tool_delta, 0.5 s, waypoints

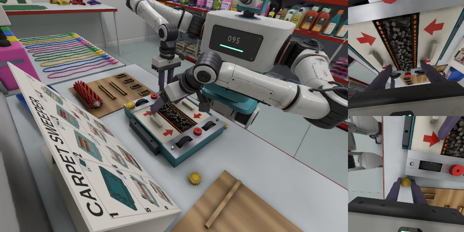R -9 413 674, 0 100 0, -76 0 -65, 34. L -2 366 493, -38 81 45, -76 0 -65, 100. Base. Camera 428, 5 65 76, 100 -8 0

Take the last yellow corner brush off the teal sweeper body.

R499502502500500500512 L509500513500502500500
